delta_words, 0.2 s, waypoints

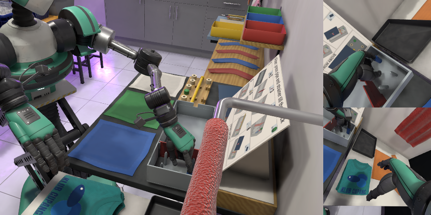R -263 466 458, -1 100 0, 84 1 -55, 96, tips 15 -12 123, 21 106 124, 4 106 125, -13 107 122, -28 104 102. L 76 606 566, -1 100 -2, -78 0 62, 18, tips 14 -40 125, 19 -101 125, 6 -44 74, -10 -40 66, -23 -39 60. Base. Camera 664, 3 57 82, 100 -4 0

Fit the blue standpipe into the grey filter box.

R left 1 L left 5 up 3 near 7 tipnear 1 ccw 10 tipright 1 open 4t500500500i501491496m500500500r500500500l501501501 B500500500
